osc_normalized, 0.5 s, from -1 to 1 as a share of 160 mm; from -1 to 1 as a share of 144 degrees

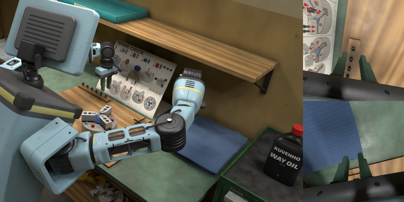R 600 -337 161, 0 -1 -100, -100 3 0, 22. L 642 182 90, 0 0 -100, -100 0 0, 29. Base. Camera -377 -901 893, 69 52 -50, 65 -75 11

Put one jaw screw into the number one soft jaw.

[0.000, 0.000, 0.000, 0.000, 0.000, 0.000, 0.61, 0.003, -0.010, -0.215, 0.000, 0.000, 0.000, 0.47, 0.000, 0.000, 0.000]
